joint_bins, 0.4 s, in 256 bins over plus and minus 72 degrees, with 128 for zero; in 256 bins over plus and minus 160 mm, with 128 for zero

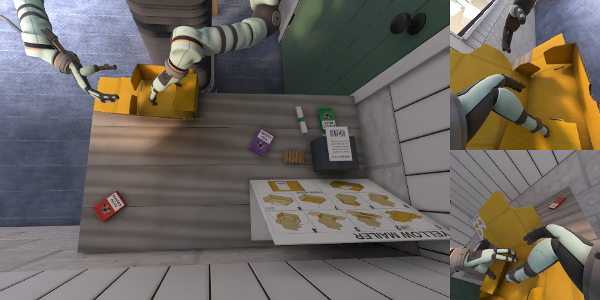R joints 19 41 -14 108 101 -47 62, 489 -131 899, -7 99 -15, 96 3 -27, 70, tips 13 -2 104, 18 80 105, 4 81 105. L joints 50 26 -40 102 73 -90 30, 486 11 833, -2 4 -100, -56 83 4, 81, tips 15 10 104, 18 -88 105, 4 -90 105. Torso joints 213. Base. Camera 813 144 1500, -20 7 -98, 1 100 7

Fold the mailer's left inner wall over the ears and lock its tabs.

134 122 117 126 101 134 170 223 128 128 128 128 128 128 128 128 128 128 128 128 128 128 128 128 225 126 129 128 128 128 128 128 128 128 128 128 128 128
